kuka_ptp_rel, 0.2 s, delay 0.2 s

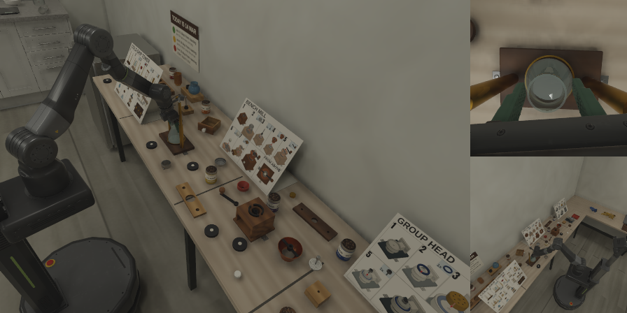R joints -14 55 78 -9 31 23, 681 73 103, 28 -1 -96, -4 -100 0, 62. Torso joints 530. Base. Camera 3 -1037 982, 55 54 -64, 73 -68 7

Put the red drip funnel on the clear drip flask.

PTP_REL {A1 -0.05, A2 -0.48, A3 0.21, A4 0.03, A5 0.26, A6 0.00}
